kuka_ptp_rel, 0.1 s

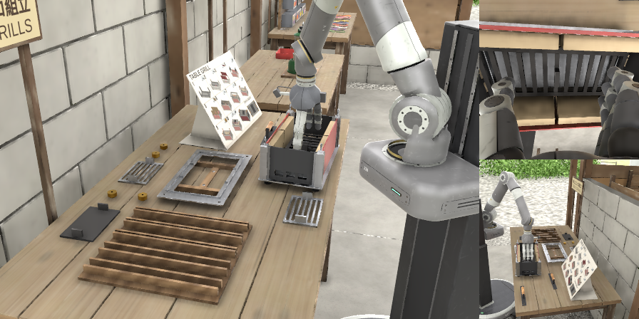R joints 52 25 -32 121 5 41 24, 128 -460 117, -5 -7 -100, -61 -79 9, 152, tips 0 -91 176, 30 91 177, 0 89 178, -30 91 178. Torso joints 750. Base. Camera 826 925 724, -30 -86 -41, -95 32 1

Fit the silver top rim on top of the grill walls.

PTP_REL {A1 -1.33, A2 -1.27, A3 -0.92, A4 -0.22, A5 -1.56, A6 1.64, A7 0.86}
GRIP(139.4)
SET_thumb({thumb_x 0.0, thumb_y 8.2, thumb_z -0.8})
SET_index({index_x 0.0, index_y -7.8, index_z -0.8})
SET_middle({middle_x 0.0, middle_y -6.8, middle_z -0.4})
SET_ring({ring_x 0.0, ring_y -7.4, ring_z 0.1})
